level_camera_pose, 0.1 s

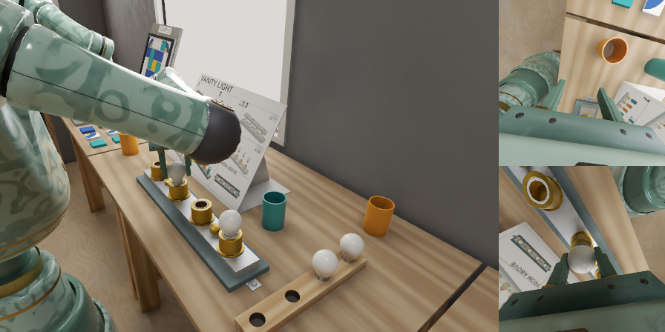R -172 393 690, 1 100 1, -96 1 -28, 45. L -406 348 909, 1 100 1, 81 -1 59, 61. Base. Camera 1298, 1 48 88, 100 -2 0
R457598423501600501404501472045 L398587477501600501581499559061 B500500500

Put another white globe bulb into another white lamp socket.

R457599423500600500403501476042 L399587477501600500581499559061
